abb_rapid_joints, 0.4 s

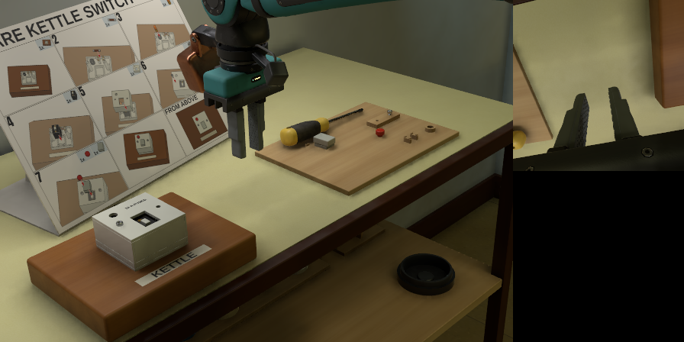R joints 5 2 104 0 74 -5, 663 -56 102, 0 0 -100, 2 100 0, 24. Camera -66 643 577, 64 -62 -46, -72 -70 -5
MoveAbsJ [5.4,1.5,104.2,0.3,74.1,-4.5], vmax, fine, tool0;
g_MoveTo 24.1;

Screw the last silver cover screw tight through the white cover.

MoveAbsJ [14.6,4.0,102.5,0.0,73.5,-33.9], vmax, fine, tool0;
